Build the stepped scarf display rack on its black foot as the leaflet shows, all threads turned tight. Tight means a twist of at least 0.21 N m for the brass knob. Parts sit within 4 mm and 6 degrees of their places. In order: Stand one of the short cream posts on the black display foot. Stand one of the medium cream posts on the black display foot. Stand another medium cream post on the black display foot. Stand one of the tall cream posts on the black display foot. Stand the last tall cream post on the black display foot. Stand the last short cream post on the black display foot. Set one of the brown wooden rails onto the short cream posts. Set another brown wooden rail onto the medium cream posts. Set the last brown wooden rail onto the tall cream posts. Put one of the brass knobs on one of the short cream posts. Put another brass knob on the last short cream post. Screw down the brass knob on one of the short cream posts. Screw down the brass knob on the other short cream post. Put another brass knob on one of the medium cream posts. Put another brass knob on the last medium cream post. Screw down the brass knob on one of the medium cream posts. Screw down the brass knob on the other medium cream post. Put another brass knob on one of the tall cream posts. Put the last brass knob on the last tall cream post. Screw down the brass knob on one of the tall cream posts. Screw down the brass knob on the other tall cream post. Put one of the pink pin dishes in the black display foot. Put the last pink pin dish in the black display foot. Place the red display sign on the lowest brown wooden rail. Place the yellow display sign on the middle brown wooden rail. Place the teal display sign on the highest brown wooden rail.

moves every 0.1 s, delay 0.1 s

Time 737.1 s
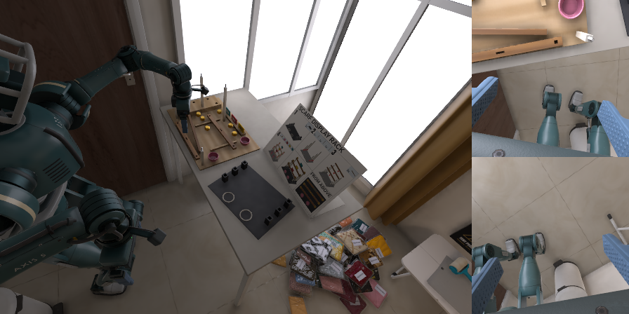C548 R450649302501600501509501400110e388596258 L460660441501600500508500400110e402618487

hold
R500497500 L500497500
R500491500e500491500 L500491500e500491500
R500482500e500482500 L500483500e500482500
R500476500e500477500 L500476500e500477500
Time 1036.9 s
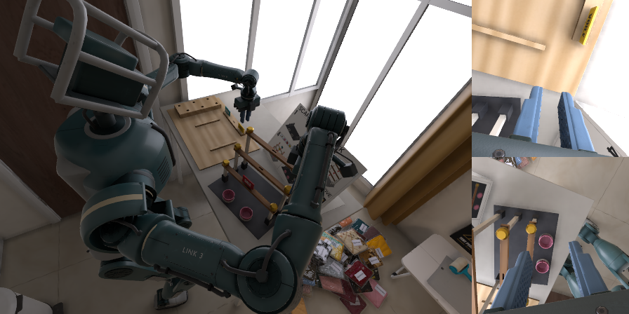C548 R550625340500600502453502412041e520593274 L525677469500600499585501552019e452621485

L499538540500503499500
L499536539500502499500
L500528532501502499500
L500519521
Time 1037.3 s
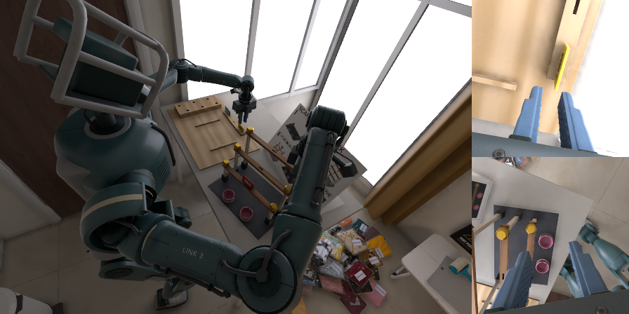C548 R550625340500600502453502412041e520593274 L524693487500600498587501549019e450627485

L500510510
L500503503500500500500
hold
hold
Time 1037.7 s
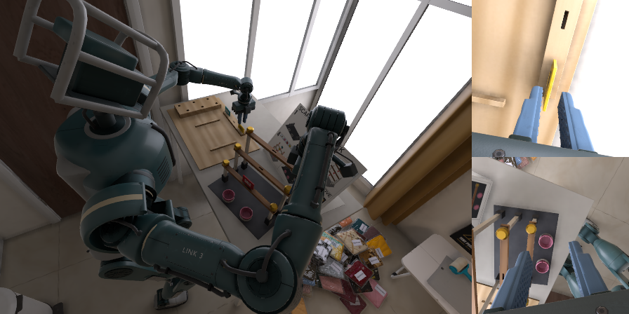C548 R550625340500600502453502412041e520593274 L524697491501600499588500548019e450629485

hold
hold
L500513499
L500525498
L500528499
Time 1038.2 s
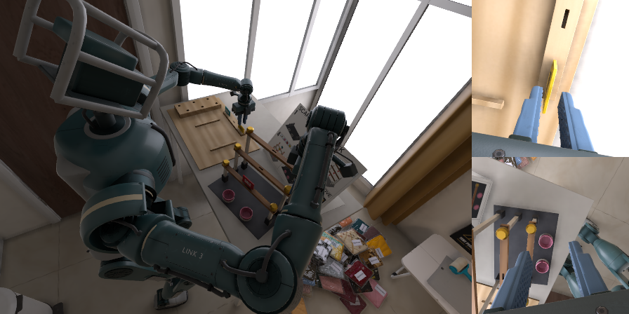C548 R550625340500600502453502412041e520593274 L525701490501600499588500548019e451630484

L500523500
L500513500
L500504500
hold
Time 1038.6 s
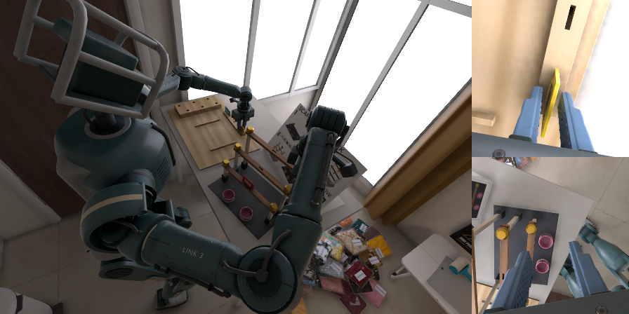C548 R550625340500600502453502412041e520593274 L525709490501600499588500548019e452634483

L500500499501500500481
hold
L500500500
hold
hold
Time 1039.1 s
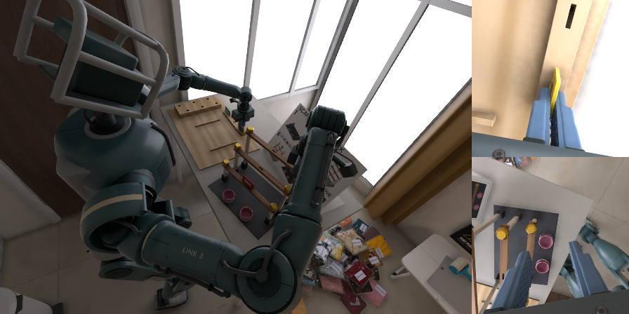C548 R550625340500600502453502412041e520593274 L525709490501600500588500548004e452634483

hold
L500489500
L500480500
L500481499
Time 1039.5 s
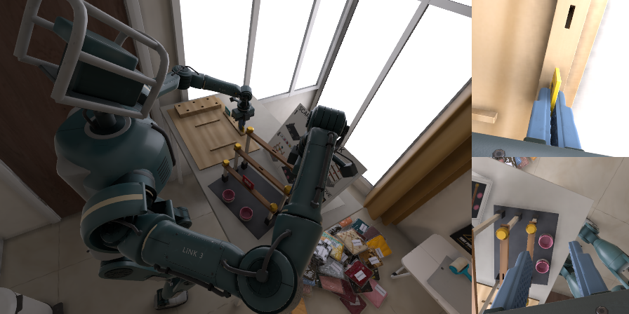C548 R550625340500600502453502412041e520593274 L525706490501600500588500548003e452633483

L500487496
L502480486
L504468475499499500500
L504462468499498501500
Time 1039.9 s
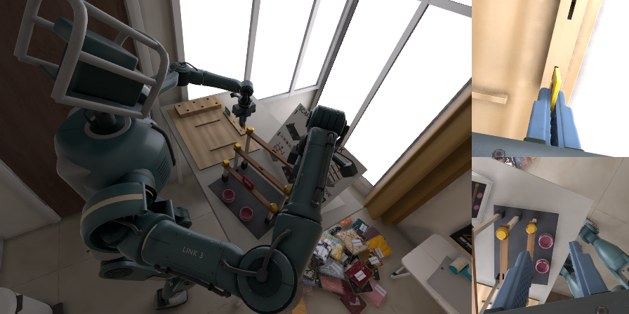C548 R550625340500600502453502412041e520593274 L525697486501600500588499548003e451630484

L504462465500497501500
L504463464500497500500e508483498
L504463464499497500500
L504462463
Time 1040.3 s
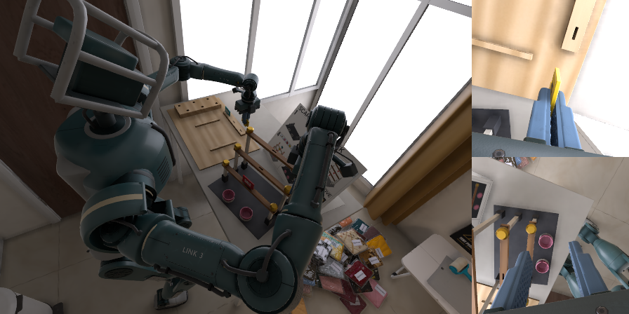C548 R550625340500600502453502412041e520593274 L527680471501600500586500552003e452624484

L504462463500498501500
L505462464500497501500
L505463464500497500500
L504463464500498500500
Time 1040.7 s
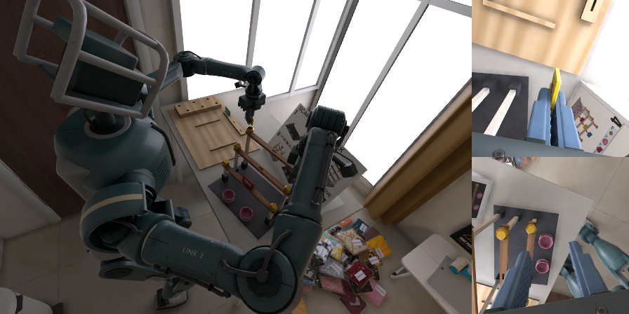C548 R550625340500600502453502412041e520593274 L529664455500600499584500555003e458617482

L504463464499498500500
L505463464499497500500
L505464463500497500500
L505472459500497500500
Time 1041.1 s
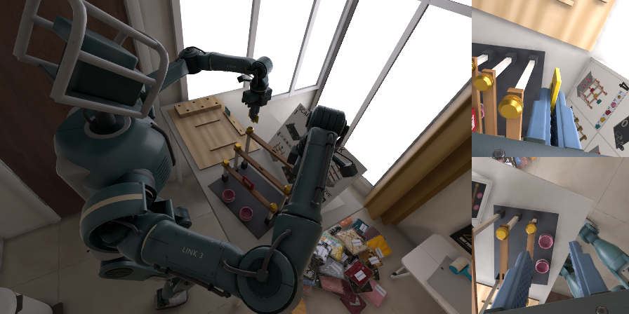C548 R550625340500600502453502412041e520593274 L531648439500600499581500558003e465611476

L505485456500497500500
L505502454500497500500
L505517454500497500500e519500479
L504526455499498500500e519506479
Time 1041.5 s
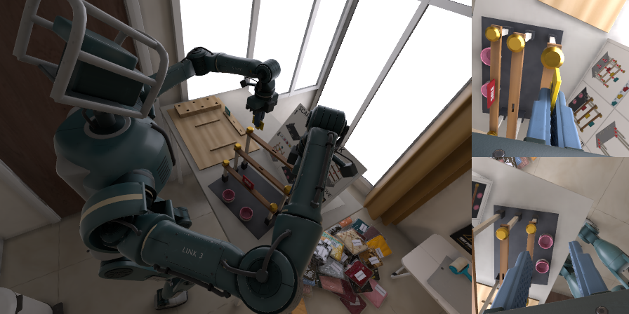C548 R550625340500600502453502412041e520593274 L533644420500600499579500562003e475606467

L504528456499498500500
L504529457500497500500
L504528459500497500500
L503523468
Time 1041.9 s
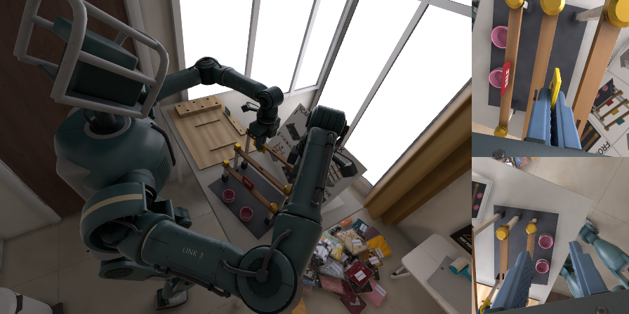C548 R550625340500600502453502412041e520593274 L535656401499600499576501565003e483610457

L502516479499499499500
L501508490
L501502496500499500500
hold
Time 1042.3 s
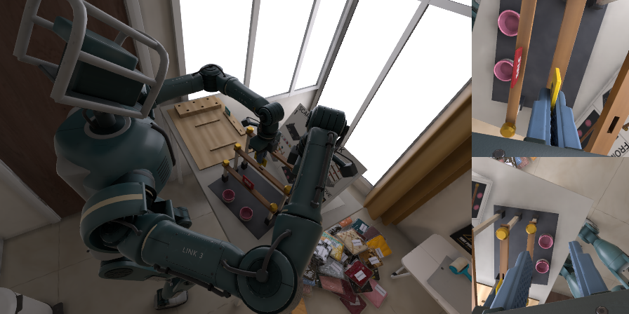C548 R550625340500600502453502412041e520593274 L536662393500600498575501566003e487613451

hold
L505505500
L509510499500500499500
L507511499
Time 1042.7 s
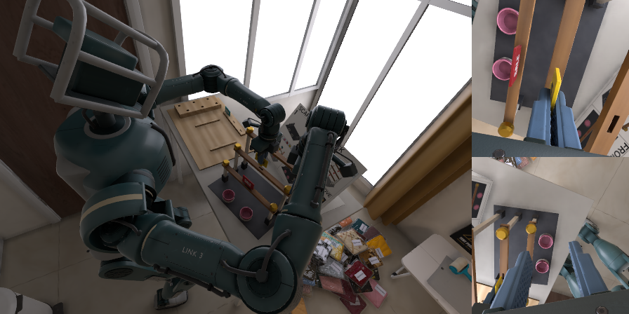C548 R550625340500600502453502412041e520593274 L537663393500600499575501567003e488614450

L502509500
L499507501
L499506501
L499505501
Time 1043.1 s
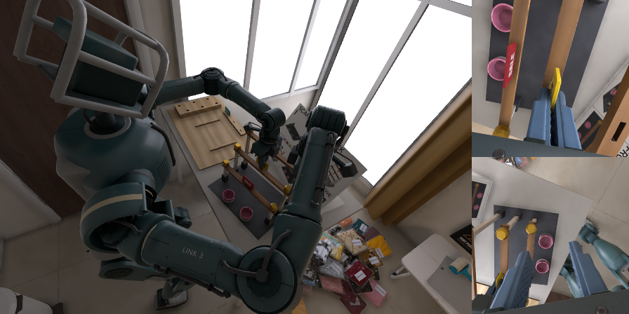C548 R550625340500600502453502412041e520593274 L538667393501600499575500566003e488616449

L500505500
hold
hold
hold
